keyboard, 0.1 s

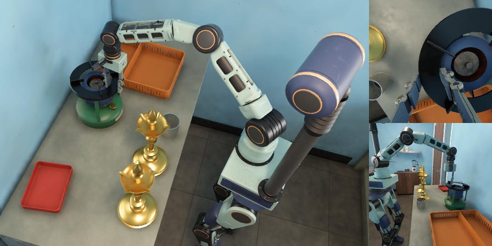R -174 1181 1009, -2 100 0, -92 -2 40, 43. Base. Camera 1417, 8 81 58, 99 -10 0

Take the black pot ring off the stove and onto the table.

> x10
